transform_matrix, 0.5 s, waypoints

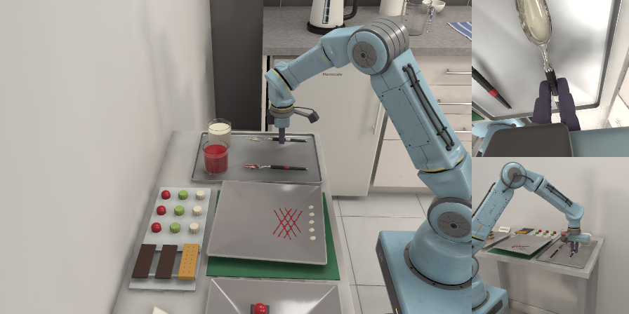R 441 -347 39, -4 0 -100, -1 -100 0, 9. Camera 507 718 728, 6 -81 -58, -100 -6 -2
matrix: 0.999 -0.010 -0.036 0.441 -0.011 -1.000 -0.002 -0.347 -0.036 0.002 -0.999 0.039; gripper: 0.009

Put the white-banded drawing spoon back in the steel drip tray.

matrix: 0.999 -0.012 -0.031 0.447 -0.012 -1.000 -0.004 -0.358 -0.030 0.004 -1.000 0.015; gripper: 0.000
